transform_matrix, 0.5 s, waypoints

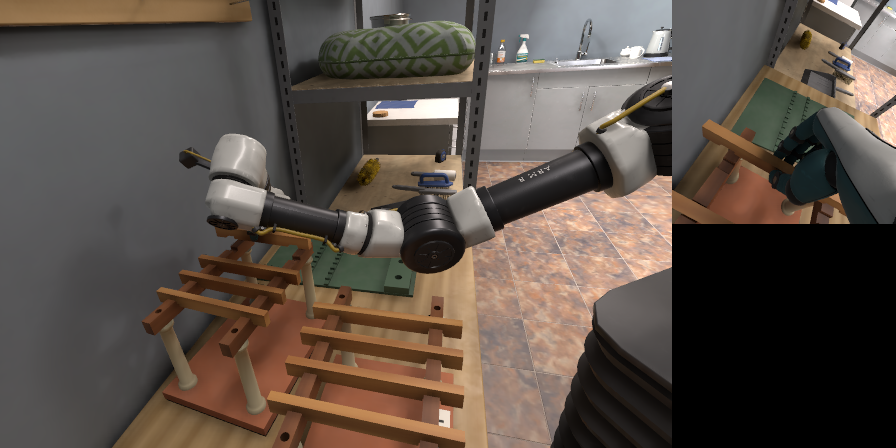R 526 -557 237, 20 -16 -97, -61 -80 1, 8, tips 15 33 124, 21 57 126, 4 56 125, -12 55 122, -27 55 109. Base. Camera 559 104 583, -25 -84 -47, -94 33 -9
matrix: 0.769 -0.606 0.203 0.526 -0.583 -0.796 -0.164 -0.557 0.261 0.008 -0.965 0.237; gripper: 0.008; thumb: 0.015 0.033 0.124; index: 0.021 0.057 0.126; middle: 0.004 0.056 0.125; ring: -0.012 0.055 0.122; little: -0.027 0.055 0.109
base: 0.000 0.000 0.000

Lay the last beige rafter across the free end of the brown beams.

matrix: 0.769 -0.606 0.203 0.535 -0.584 -0.795 -0.162 -0.537 0.259 0.006 -0.966 0.237; gripper: 0.000; thumb: 0.016 0.041 0.121; index: 0.020 0.053 0.124; middle: 0.004 0.054 0.125; ring: -0.012 0.053 0.121
base: 0.000 0.001 0.000
